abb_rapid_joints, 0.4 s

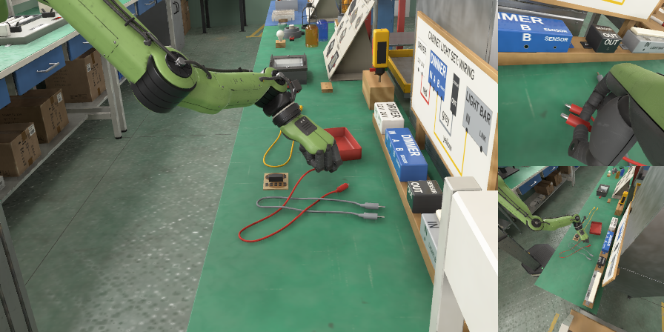R joints 3 40 68 -77 114, 379 -599 34, 19 -12 -98, -41 -91 3, 0, tips 18 36 105, 19 56 107, 7 44 66, -10 41 58. Torso joints 838. Base. Camera -657 -893 553, 82 38 -42, 39 -92 -6
MoveAbsJ [3.2,40.4,68.5,-76.6,114.4], vmax, fine, tool0;
g_MoveTo 0.0;
Set_thumb [18.3,35.8,105.3];
Set_index [18.6,56.3,107.3];
Set_middle [6.6,43.6,65.7];
Set_ring [-10.2,41.4,57.7];
Set_torso [837.9];
Set_base [0.0,0.0,0.0];

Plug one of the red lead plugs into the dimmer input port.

MoveAbsJ [2.5,42.1,82.1,-93.8,117.1], vmax, fine, tool0;
g_MoveTo 0.4;
Set_thumb [20.3,53.2,94.8];
Set_index [22.6,38.3,95.3];
Set_middle [6.6,44.1,63.0];
Set_ring [-10.2,41.9,56.5];
